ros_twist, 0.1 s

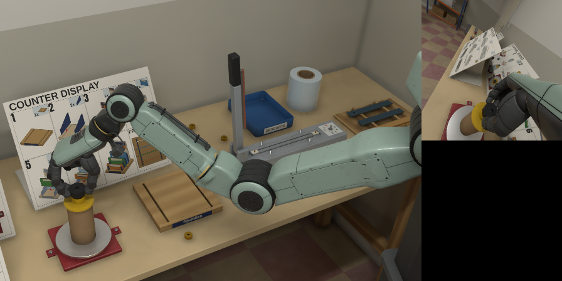R 288 727 188, 0 0 -100, 2 100 0, 31, tips 20 30 149, 32 78 149, 8 81 150, -14 52 67. Camera -740 520 1101, 80 -8 -60, -7 -100 4

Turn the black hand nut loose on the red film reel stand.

twist: {linear: {x: -0.002, y: 0.001, z: 0.000}, angular: {x: 0.00, y: 0.00, z: 0.00}}
gripper: {position: 0.032}
thumb: {thumb_x: 0.000, thumb_y: 0.000, thumb_z: 0.000}
index: {index_x: 0.000, index_y: 0.000, index_z: 0.000}
middle: {middle_x: 0.000, middle_y: 0.010, middle_z: 0.000}
ring: {ring_x: 0.000, ring_y: 0.000, ring_z: 0.000}
